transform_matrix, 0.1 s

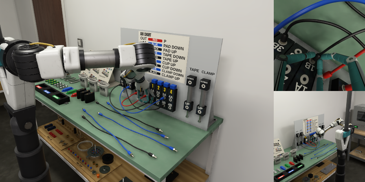R 715 -149 86, 48 7 -88, -15 99 0, 12, tips 0 -18 199, 7 7 198, -7 5 198. Base. Camera -223 -933 668, 67 63 -38, 69 -72 1
matrix: -0.867 -0.149 0.476 0.715 -0.133 0.989 0.067 -0.149 -0.481 -0.005 -0.877 0.086; gripper: 0.012; thumb: 0.000 -0.018 0.199; index: 0.007 0.007 0.198; middle: -0.007 0.005 0.198
base: 0.000 0.000 0.000

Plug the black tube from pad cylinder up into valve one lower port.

matrix: -0.874 -0.140 0.465 0.713 -0.125 0.990 0.065 -0.149 -0.469 -0.001 -0.883 0.085; gripper: 0.021; thumb: 0.000 -0.023 0.198; index: 0.014 0.010 0.198; middle: -0.014 0.008 0.198
